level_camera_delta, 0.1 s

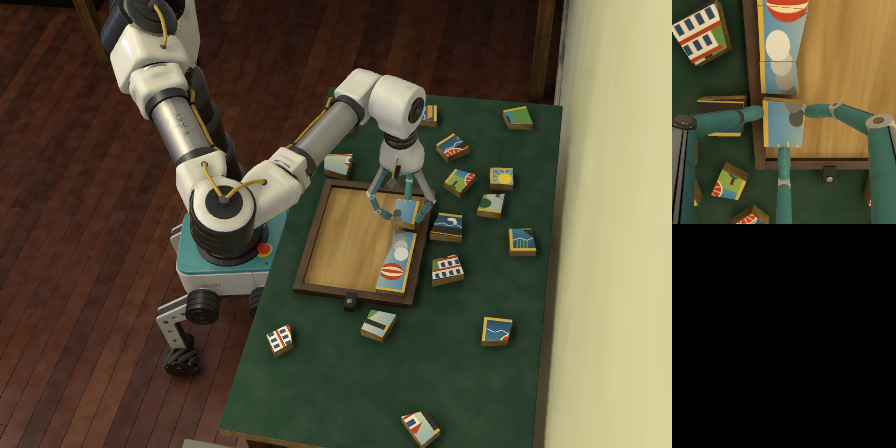R 6 1297 1044, 0 100 0, -73 0 68, 53, tips 0 -33 199, 30 16 199, -28 16 200. Base. Camera 1354, -8 78 62, 99 10 0

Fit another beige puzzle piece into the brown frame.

R502502505500498500485t500505499i494495499m506496499 B500500500
